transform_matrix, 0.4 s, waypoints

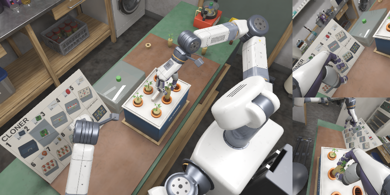R 383 -66 246, -17 6 -98, 34 94 0, 21, tips 15 27 124, 24 62 125, 6 65 125, -10 41 59, -22 40 54. L 468 289 218, -2 1 -100, -97 24 3, 28, tips 15 -25 125, 23 -69 125, 7 -68 125, -10 -40 66, -21 -39 59. Base. Camera 37 406 1022, 41 -40 -82, -71 -71 -1
right matrix: -0.924 0.344 -0.167 0.383 0.339 0.939 0.060 -0.066 0.178 -0.001 -0.984 0.246; gripper: 0.021; thumb: 0.015 0.027 0.124; index: 0.024 0.062 0.125; middle: 0.006 0.065 0.125; ring: -0.010 0.041 0.059; little: -0.022 0.040 0.054
left matrix: -0.235 -0.972 -0.024 0.468 -0.972 0.235 0.008 0.289 -0.002 0.025 -1.000 0.218; gripper: 0.028; thumb: 0.015 -0.025 0.125; index: 0.023 -0.069 0.125; middle: 0.007 -0.068 0.125; ring: -0.010 -0.040 0.066; little: -0.021 -0.039 0.059
base: 0.000 0.000 0.000

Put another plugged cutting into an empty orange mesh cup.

right matrix: -0.924 0.344 -0.167 0.382 0.339 0.939 0.060 -0.065 0.178 -0.001 -0.984 0.211; gripper: 0.006; thumb: 0.016 0.033 0.123; index: 0.024 0.059 0.124; middle: 0.006 0.064 0.125; ring: -0.010 0.042 0.059; little: -0.021 0.040 0.054
left matrix: -0.235 -0.972 -0.024 0.468 -0.972 0.235 0.009 0.289 -0.003 0.026 -1.000 0.218; index: 0.023 -0.068 0.125; middle: 0.007 -0.069 0.125; little: -0.021 -0.039 0.060
